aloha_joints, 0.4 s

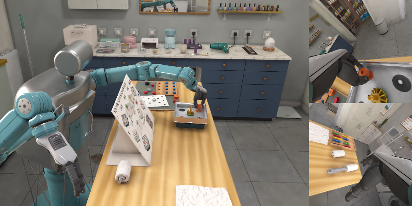R joints 147 84 -84 95 -106 105 -148, 465 -553 1072, 0 0 -100, 87 -50 0, 96, tips 15 -12 123, 21 106 124, 4 106 125. L joints 116 28 -91 57 58 -91 80, 732 327 914, 0 0 -100, -58 -81 0, 16, tips 15 -25 124, 15 -68 125, 6 -45 65. Torso joints 137. Base. Camera 836 -1047 1588, -23 87 -44, 97 26 1
[2.027, 0.492, -1.586, 0.989, 1.009, -1.595, 1.398, 0.17, 0.015, -0.025, 0.124, 0.015, -0.068, 0.125, 0.006, -0.045, 0.065, 2.559, 1.472, -1.472, 1.664, -1.852, 1.825, -2.585, 1.00, 0.015, -0.012, 0.123, 0.021, 0.106, 0.124, 0.004, 0.106, 0.125, 0.137, 0.000, 0.000, 0.000]

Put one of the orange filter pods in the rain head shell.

[2.001, 0.500, -1.589, 1.006, 0.999, -1.578, 1.420, 0.00, 0.015, -0.032, 0.123, 0.016, -0.062, 0.124, 0.006, -0.044, 0.065, 2.559, 1.472, -1.472, 1.664, -1.852, 1.825, -2.585, 1.00, 0.015, -0.012, 0.123, 0.021, 0.106, 0.124, 0.004, 0.106, 0.125, 0.137, 0.000, 0.000, 0.000]
